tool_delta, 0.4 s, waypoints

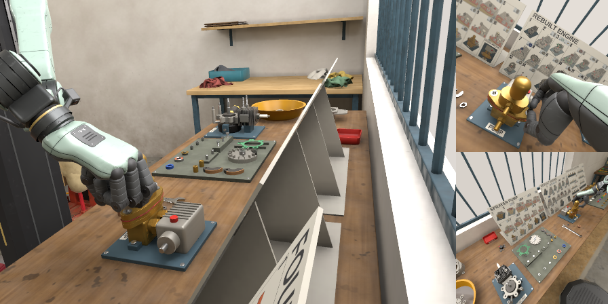R -186 273 544, 7 99 12, 95 -3 -32, 0, tips 22 41 129, 25 67 131, 8 53 80, -13 50 71. Base. Camera 363, -2 32 95, 100 7 0

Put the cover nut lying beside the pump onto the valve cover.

R500500501500500500503t500498500i500502500m500500500r500500500 B500500500
